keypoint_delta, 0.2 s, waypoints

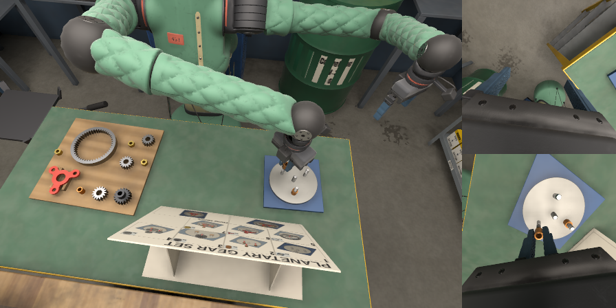R 172 661 351, 0 100 0, 62 0 -79, 16. L 521 617 531, 0 100 0, -88 0 -47, 110. Camera 746, 1 86 50, 100 -2 0

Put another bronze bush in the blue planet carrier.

R500504500509499488490499512 L500500500
